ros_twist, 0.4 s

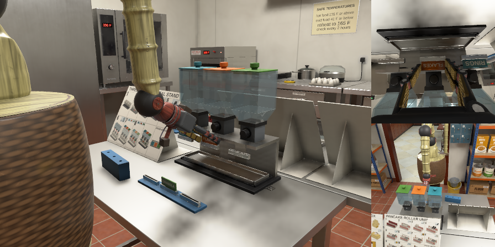R 624 -143 148, 81 -20 -55, 25 97 1, 69. Base. Camera -208 -598 435, 81 53 -24, 54 -84 -2

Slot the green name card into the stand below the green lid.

twist: {linear: {x: 0.000, y: 0.000, z: 0.000}, angular: {x: 0.00, y: 0.00, z: 0.00}}
gripper: {position: 0.080}
cmd_vel: {linear: {x: 0.000, y: 0.000}, angular: {z: 0.000}}
